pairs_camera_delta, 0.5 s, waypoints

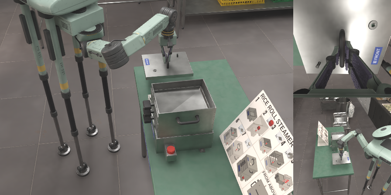R 105 -206 1699, 1 75 66, -99 9 -8, 11. Base. Camera 1125, -1 -76 -65

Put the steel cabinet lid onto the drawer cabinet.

position x=+20 y=+0 z=-203 rotation rx=-0.4 ry=-0.6 rz=-0.1 grip=-11 | base forward=+0 left=+0 turn_left=+0.0
